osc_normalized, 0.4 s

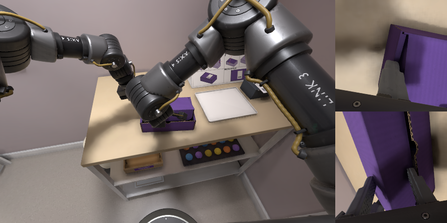R 526 6 951, 63 -2 -78, -77 1 -63, 52. L 601 95 924, 0 -22 -98, -2 -98 22, 0. Base. Head -4 49. Camera 126 -3 1409, 66 -4 -75, -7 -100 0

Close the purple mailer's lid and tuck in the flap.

[-0.053, 0.000, -0.050, 0.010, 0.383, 0.005, 0.06, 0.000, 0.000, 0.000, 0.000, 0.000, 0.000, 1.00, 0.000, 0.000, 0.000, 0.000, 0.000]
